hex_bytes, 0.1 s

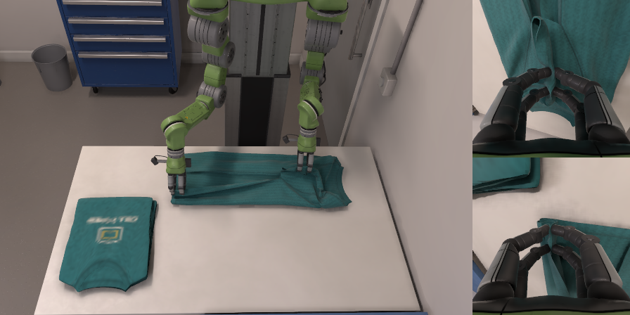R -179 1295 973, 1 93 -36, 3 36 93, 0, tips 18 -8 145, 18 7 143, -18 8 143, -18 -8 144. L 298 1274 1075, 1 95 -31, 10 31 95, 0, tips 19 9 144, 18 -7 143, -18 -8 144, -18 8 144. Base. Camera 1336, 2 75 66, 100 -3 0

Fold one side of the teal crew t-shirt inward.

80280F80C800800800FFF80080080080080080080080080080080080080182781B7FF80480DFFF800800800800800800800800800800800800800800800
